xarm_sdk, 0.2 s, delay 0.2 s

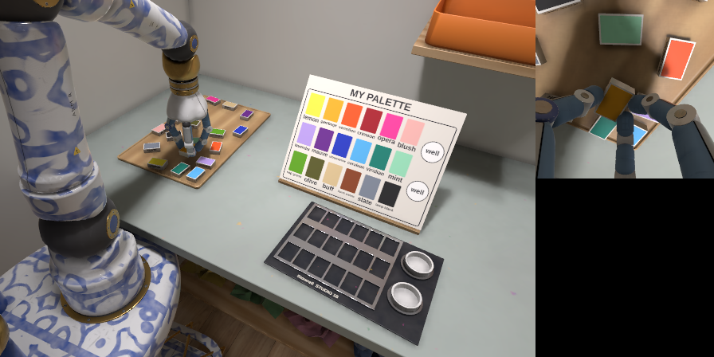R 390 1 46, 1 0 -100, -7 -100 0, 22, tips 0 -32 147, 10 6 147, -10 6 147. Base. Camera -199 -407 540, 72 26 -64, 37 -93 4
arm.set_servo_cartesian([390.3, 1.2, 46.3, -179.9, -0.7, -3.9])
arm.set_gripper_position(129)
arm.move_thumb(0.0, -32.1, 147.5)
arm.move_index(10.5, 6.2, 146.7)
arm.move_middle(-10.1, 6.4, 147.5)
base.move(0.0, 0.0, 0.0)

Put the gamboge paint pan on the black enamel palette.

arm.set_servo_cartesian([375.8, -87.7, 53.4, -180.1, -0.4, -5.6])
arm.set_gripper_position(41)
arm.move_thumb(0.0, -26.9, 146.3)
arm.move_index(10.3, 3.5, 145.9)
arm.move_middle(-9.4, 3.6, 146.8)
